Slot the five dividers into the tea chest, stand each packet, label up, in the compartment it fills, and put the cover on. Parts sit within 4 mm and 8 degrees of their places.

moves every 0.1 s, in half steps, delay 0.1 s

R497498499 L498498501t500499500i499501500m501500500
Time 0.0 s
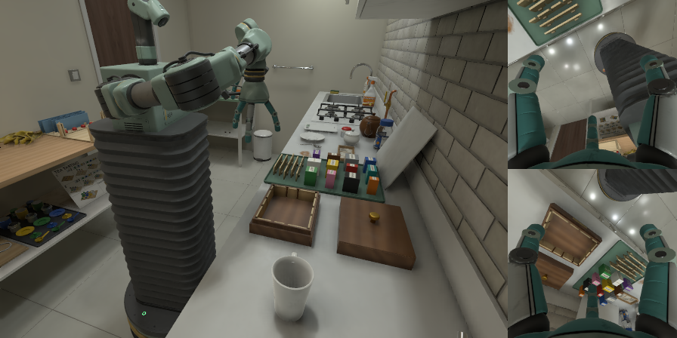C526 R505560450500600500520500598142t500418647i571541647m429541647e473517390 L499549519501600500480500402142t500582647i571459647m429459647e504505587

L495502512500492500500t500491500i492505500m508505500
L489510531500480500500t500488500i490506500m510506500
L484518551500466500500t500489500i490506500m510506500
L480524569500456500500t500492500i490505500m509505500
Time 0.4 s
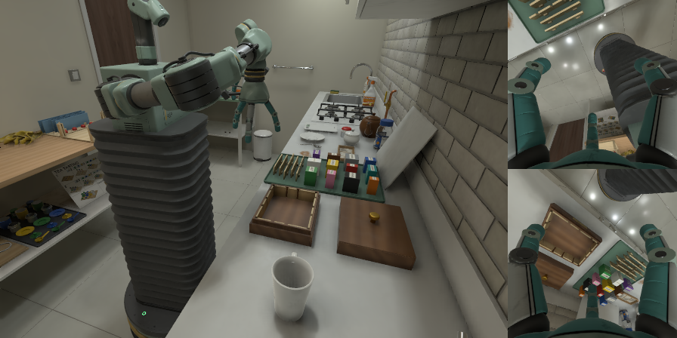C526 R505560450500600500520500598142t500418647i571541647m429541647e473517390 L498550522501600500488500401125t500571647i561465647m439465647e503506590

L480526578500450500500t500494500i490505500m510506500
L478528584500448500500t500495500i490505500m510506500
L478528584500446500500t500495500i491506500m510505500
L477530582500446500500t500493500i490506500m510506500
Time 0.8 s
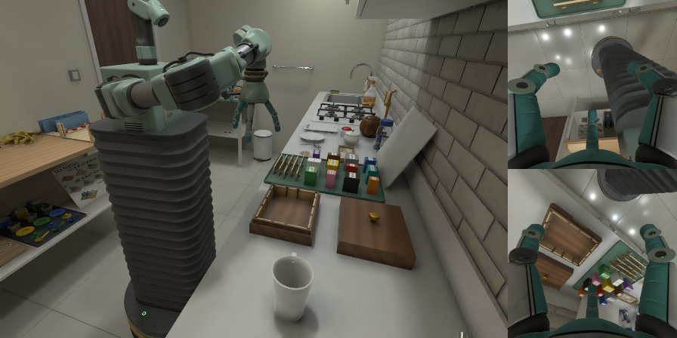C526 R505560450500600500520500598142t500418647i571541647m429541647e473517390 L495555535501600500515500401104t500564647i550471647m450471647e497512603

L479530581502446499500t500492500i490506500m510506500
L479530581502446499500t500492500i490506500m510506500
L477528582503446501500t500492500i490506500m510506500
L477528582501446502500t500491500i490506500m510506500
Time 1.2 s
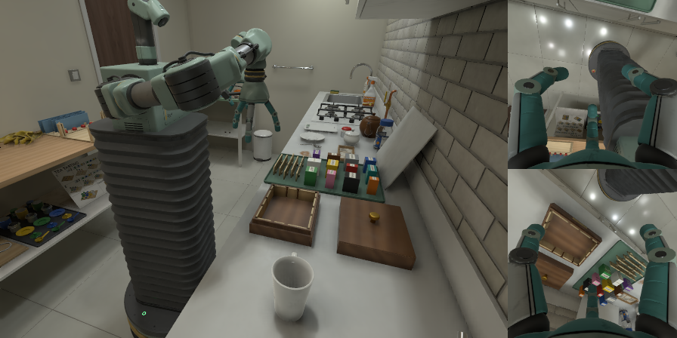C526 R505560450500600500520500598142t500418647i571541647m429541647e473517390 L493559546501600500540500408083t500555647i540477647m460477647e491516612

L477530582500446500500t500491500i489506500m511506500
L477530582500446500500t500490500i489506500m511506500
L476530580500446500500t500488500i489506500m511506500
L478528579500446500500t500488500i489506500m511506500
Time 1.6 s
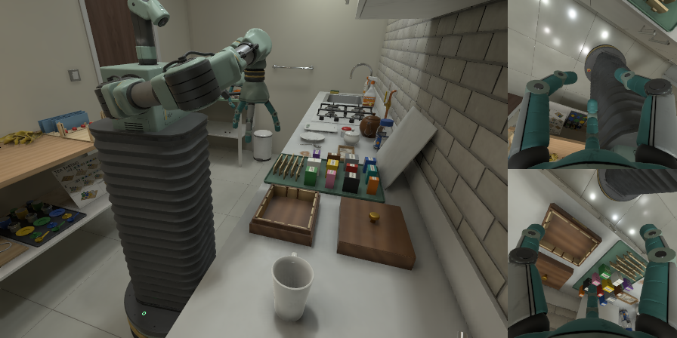C526 R505560450500600500520500598142t500418647i571541647m429541647e473517390 L490564559501600500565499424057t500544647i528484647m472484647e480522624

R497498499 L478528579502448499500t500487500i489507500m511507500
L479528581502448499500t500487500i489506500m511506500
L479528581503448501500t500487499i494503499m506503499
L476528580501446502500t500487499i496502499m504502499
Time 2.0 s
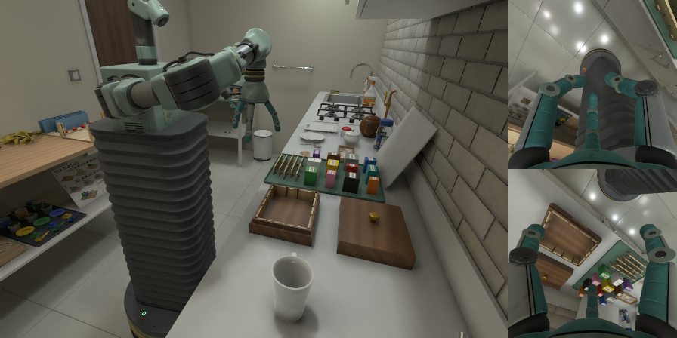C526 R505560450500600500520500598142t500418647i571541647m429541647e473517390 L487570573501600500585499448025t500526647i515491647m485491647e462529636

L476528580500446500500t500497500i497502499m503502499
L476528580500446500500t500492496i486508493m514508493
L479528581502446499500t500497500i499501500m501501500
L479528581502446499500i502499501m498499501
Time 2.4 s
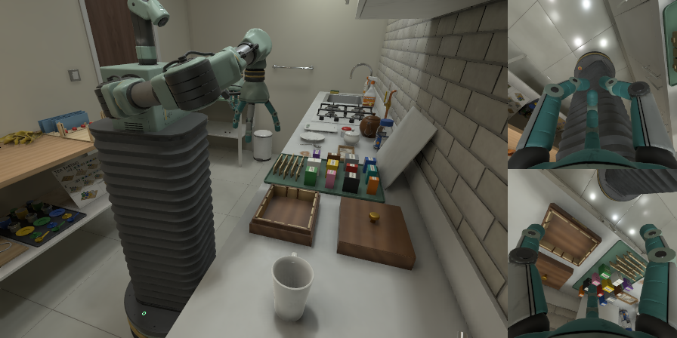C526 R505560450500600500520500598142t500418647i571541647m429541647e473517390 L484574584500600500596500471009t500518645i508495644m492495644e449533641

L479530581502446499500
L478530579500446500500t500498499i497502499m503502499
L478530579500446500500t500487493i483510489m517510489e412524505
L479528581500446500500t500498501i501499501m499499501
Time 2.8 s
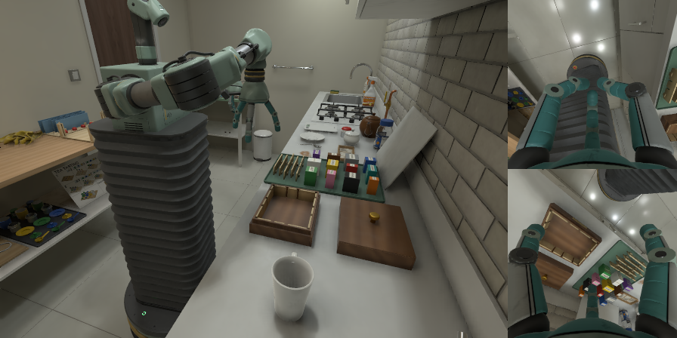C526 R505560450500600500520500598142t500418647i571541647m429541647e473517390 L481579597500600500600500500010t500516646i510494645m490494645e433537644

L477528582502446499500t500496499i496502498m504502498
L477528582502446499500t500505504i507495504m493495504
L477528582502446499500
L479528581500446500500t500503502e442518492
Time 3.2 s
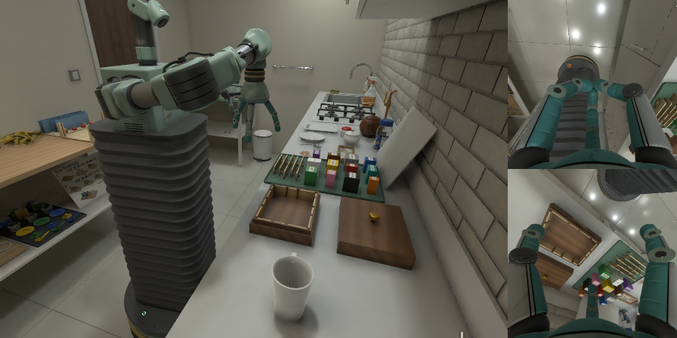C526 R505560450500600500520500598142t500418647i571541647m429541647e473517390 L478584610500600500596500529006t500513646i509495645m491495645e420540644

L478528579501448502500m497498501
L479528581500448500500
L479526576502450499500
L482524568502454499500
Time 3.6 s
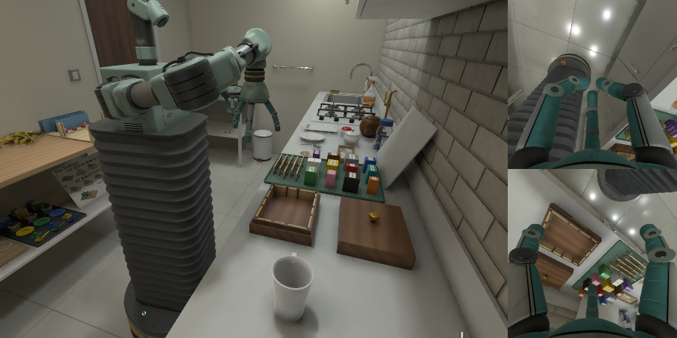C526 R505560450500600500520500598142t500418647i571541647m429541647e473517390 L476589623500600499584500555014t500515647i513493647m487493647e410543643

L483516550502466499500
L491510530
L495502512500490500500
hold
